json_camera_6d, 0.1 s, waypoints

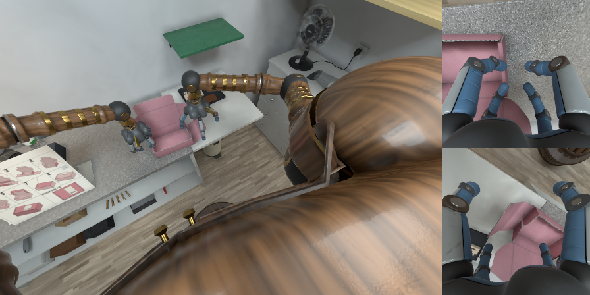R -124 -143 852, -1 44 90, -96 24 -13, 186, tips 0 -102 181, 103 0 180, 0 103 181, -105 0 180. L -448 -23 863, -9 45 89, -33 83 -45, 56, tips 0 37 179, 38 -1 179, 0 -38 179, -37 0 178. Base. Camera 848, 0 -47 -88
{"right": {"position": [-0.124, -0.143, 0.852], "rotation": [0.271, 0.867, -0.418, -0.962, 0.238, -0.131], "gripper": 0.186, "thumb": [0.000, -0.102, 0.181], "index": [0.103, 0.000, 0.180], "middle": [0.000, 0.103, 0.181], "ring": [-0.105, 0.000, 0.180]}, "left": {"position": [-0.448, -0.023, 0.863], "rotation": [0.941, 0.330, -0.073, -0.326, 0.830, -0.452], "gripper": 0.056, "thumb": [0.000, 0.037, 0.179], "index": [0.038, -0.001, 0.179], "middle": [0.000, -0.038, 0.179], "ring": [-0.037, 0.000, 0.178]}, "base": [0.000, 0.000, 0.000]}

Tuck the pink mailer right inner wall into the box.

{"right": {"position": [-0.125, -0.143, 0.853], "rotation": [0.270, 0.867, -0.420, -0.963, 0.235, -0.135], "gripper": 0.136, "thumb": [0.000, -0.070, 0.187], "index": [0.081, 0.000, 0.184], "middle": [0.000, 0.081, 0.185], "ring": [-0.083, 0.000, 0.184]}, "left": {"position": [-0.447, -0.018, 0.872], "rotation": [0.935, 0.351, -0.057, -0.337, 0.822, -0.459], "gripper": 0.056, "thumb": [0.000, 0.037, 0.179], "index": [0.062, -0.004, 0.185], "middle": [0.000, -0.038, 0.179], "ring": [-0.037, 0.000, 0.178]}, "base": [0.000, 0.000, 0.000]}
